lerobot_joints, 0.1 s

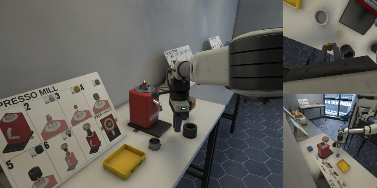R joints -54 95 105 117 92 74 -92, 669 -20 85, -1 0 -100, 49 -87 -1, 20. Torso joints 645. Camera 524 583 471, 41 -83 -38, -90 -44 -1
{"j1.pos": -53.8, "j2.pos": 95.2, "j3.pos": 105.4, "j4.pos": 116.7, "j5.pos": 92.0, "j6.pos": 74.3, "j7.pos": -91.7, "grip.pos": 18, "t1.pos": 645.4}

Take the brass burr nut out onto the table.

{"j1.pos": -52.5, "j2.pos": 91.9, "j3.pos": 110.2, "j4.pos": 114.8, "j5.pos": 96.9, "j6.pos": 71.2, "j7.pos": -89.7, "grip.pos": 0, "t1.pos": 645.5}
